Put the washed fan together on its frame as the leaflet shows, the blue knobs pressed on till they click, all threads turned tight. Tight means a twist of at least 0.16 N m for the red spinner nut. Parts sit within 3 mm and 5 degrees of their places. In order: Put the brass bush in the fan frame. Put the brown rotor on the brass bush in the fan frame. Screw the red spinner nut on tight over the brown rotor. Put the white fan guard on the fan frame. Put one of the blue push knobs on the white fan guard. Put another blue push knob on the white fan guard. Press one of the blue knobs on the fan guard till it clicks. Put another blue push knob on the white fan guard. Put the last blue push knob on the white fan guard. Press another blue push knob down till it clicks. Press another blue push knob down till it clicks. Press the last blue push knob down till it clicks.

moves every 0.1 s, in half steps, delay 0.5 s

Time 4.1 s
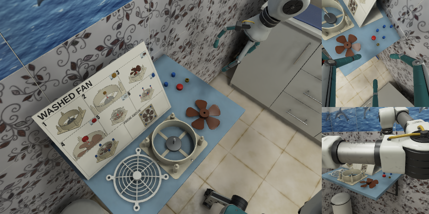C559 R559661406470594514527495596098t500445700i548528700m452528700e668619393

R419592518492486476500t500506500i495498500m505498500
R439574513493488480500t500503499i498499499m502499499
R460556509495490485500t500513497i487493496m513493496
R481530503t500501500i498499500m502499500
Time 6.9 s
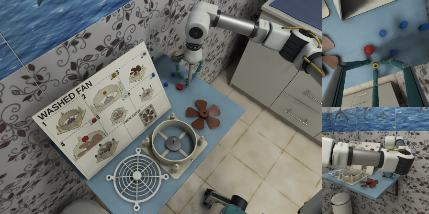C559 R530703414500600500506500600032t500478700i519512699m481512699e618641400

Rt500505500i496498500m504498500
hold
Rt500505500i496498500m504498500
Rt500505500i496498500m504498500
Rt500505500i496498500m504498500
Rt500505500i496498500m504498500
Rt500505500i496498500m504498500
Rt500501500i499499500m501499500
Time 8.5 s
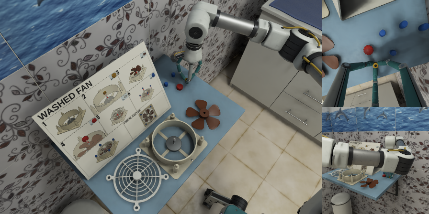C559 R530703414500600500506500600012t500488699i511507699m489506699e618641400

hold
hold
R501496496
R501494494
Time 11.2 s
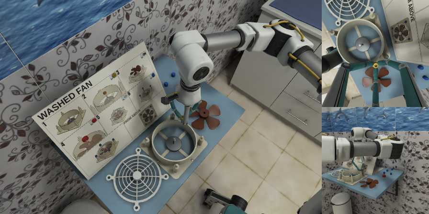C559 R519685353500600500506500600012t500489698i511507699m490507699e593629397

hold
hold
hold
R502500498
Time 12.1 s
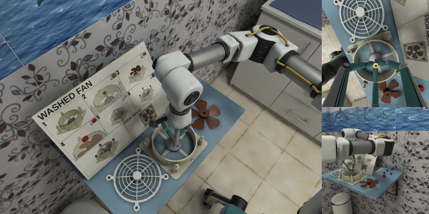C559 R512687337500600500506500600012t500488699i511507699m489507699e580630391

R501512496
R500512498
R500512498i485493494m513494495
R500512498
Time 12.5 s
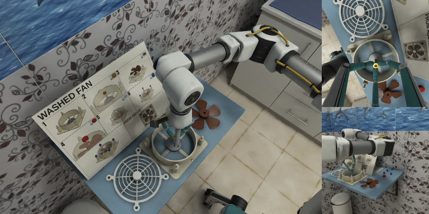C559 R512688337500600500506500600012t500488699i511507699m489507699e580630391

R500512498
R501512496
R501514496
R501514496
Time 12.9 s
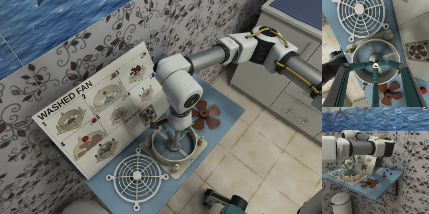C559 R512690337500600500506500600012t500488699i511507698m490507699e581631391

R500514498
R500512498
R500512498
R500512498
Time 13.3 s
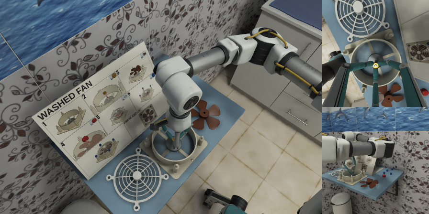C559 R512692337500600500506500600012t500488699i511507698m489507699e581632391

R500512498
R501512496
R501512496
R501510496
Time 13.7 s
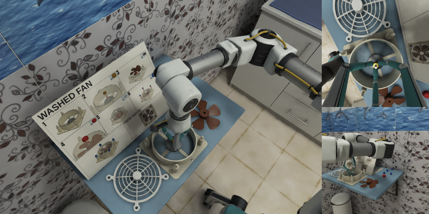C559 R512695337500600500506500600012t500489699i511507698m489507699e581634391

Ri486492495
hold
hold
R500500498t500507498i487492495m512495496
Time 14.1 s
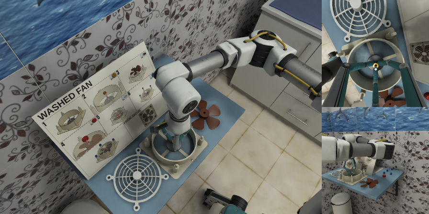C559 R512697337500600500506500600012t500489699i511507698m489507699e582635391

Rt500503499i494497498m505498498
Rt500499500i500501500m499500500
Ri501501500
Rt500498500i501501500m499501500
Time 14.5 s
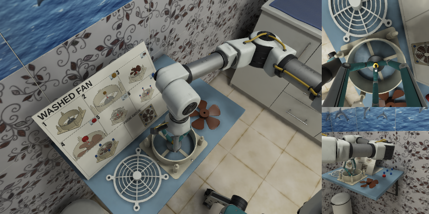C559 R512699337500600500506500600012t500489699i511507699m489507699e582636391

R501496496t500498500i502501500m499501500
R501484496t500496500i503502500m497502500
R502466498t500490500i508504500m491505500
R511444506t500485500i513507500m487507500
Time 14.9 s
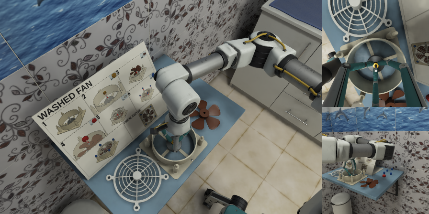C559 R512699337500600500506500600014t500488699i512508699m489507699e582636391

R521428518t500482500i516508500m484508500
R541432540t500486500i513507500m487507500
R562448560i507504500
R581476580t500497500
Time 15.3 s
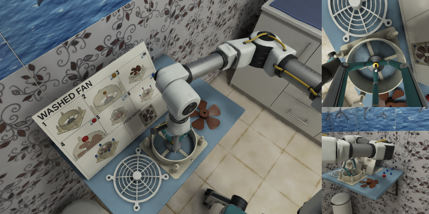C559 R512699337500600500506500600019t500485699i514509699m487508699e582635391

R592496588
R595514593
R595520593
R588528585
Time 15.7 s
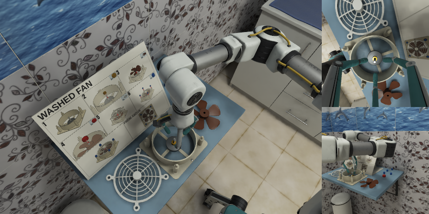C559 R515689340500600500506500600057t500465699i531518699m470517699e584631393

R578534573
R554538551
R531538530
R512526510
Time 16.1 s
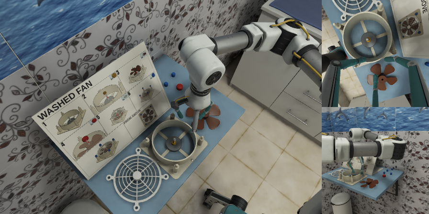C559 R529687354499600500506500600063t500462699i533519699m467519699e604629400

hold
R500502498
hold
hold
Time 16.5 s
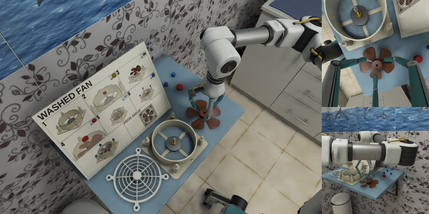C559 R542693368500600500506500600063t500462699i533519699m467519699e623630403

hold
R500508498t500502500i498499500m502499500
R500516498t500504500i496498500m504498500
R500522498t500504500
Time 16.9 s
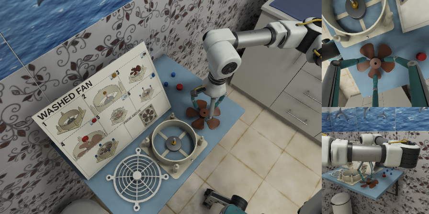C559 R544696369500600500506500600063t500462699i533519699m467519699e626631402

R501520496t500505500i496498500m504498500
R501514496t500504500i496498500m504498500
Rt500504500i496498500m504498500
Rt500504500i496498500m503498500
Rt500504500i496498500m503498500
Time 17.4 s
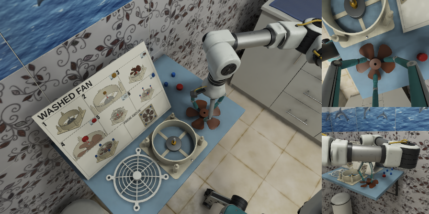C559 R544698369500600500506500600058t500465699i531518699m469518699e626632402

Rt500504500i496498500m503498500
Rt500504500i497498500m503498500
Rt500504500i497497500m503498500
Rt500504500i497497500m503498500
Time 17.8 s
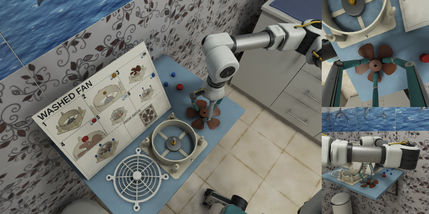C559 R544701369500600500506500600048t500470699i526516699m474516699e626633402

Rt500499500i501500500m499500500
Rt500504499i495497499m504497499
R500488498t500508498i490494497m510494497
R500474498t500512497i486492496m514492496
R499446494
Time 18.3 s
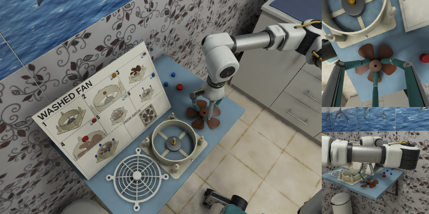C559 R544701369500600500506500600038t500475699i522513699m477513699e626633402

R494418489t500508498i489494497m510494497e487468504
R478402474t500506498i491495497m508495498e465464504
R459402456
R437422433t500507498i489494497m509494497
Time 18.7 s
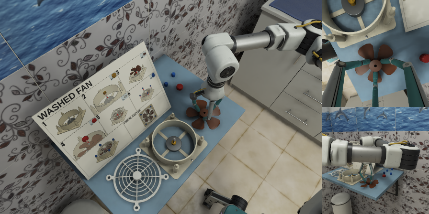C559 R544700369500600500506500600036t500476699i521512699m478513699e626633402

R418448416t500509498i488493496m511493496
R406472401t500510498i487492496m513492496e368490476
R401488396e368476467
R405500399m512492496e375474461
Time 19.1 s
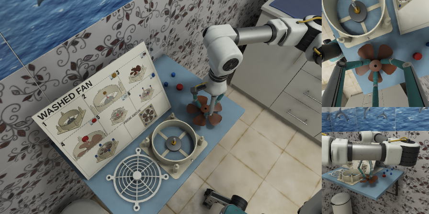C559 R543692369500600500506500600035t500477699i521512699m479513699e623629403

R412510404
R429522424t500506498i491495497m508495498
R451530448
R475530471
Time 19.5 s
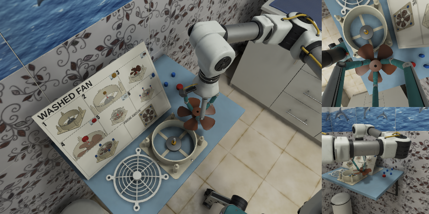C559 R531679356500600500506500600035t500477699i521512699m479513699e604626401

hold
hold
hold
hold
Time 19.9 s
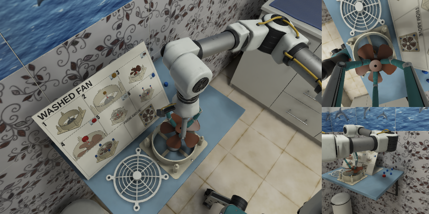C559 R515681341501600500506500600035t500477699i521512699m479513699e584623394

hold
R501500496500500498500
R499502496502500498500
R499506496
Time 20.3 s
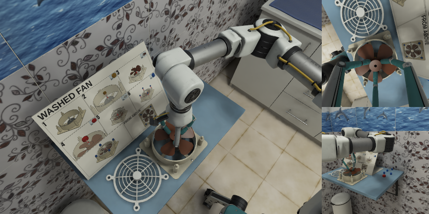C559 R512685337500600500506500600035t500477699i521512699m479513699e581625392

R498510498
R500512498
R502512498
R503512496
R501512496
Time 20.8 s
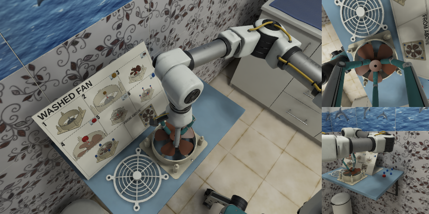C559 R512685337501600500506500600035t500477699i521512699m479513699e580625392

R501512496
R500512498t500506499i490496497m508494498
R500512498
R500512498
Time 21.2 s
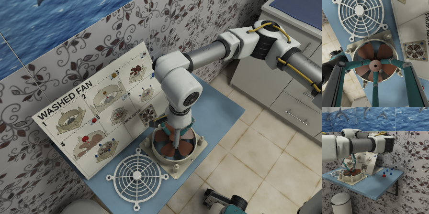C559 R512688337501600501506499600035t500477699i521512699m479513699e580626392

R501514496
R501514496
R501514496
R500510498
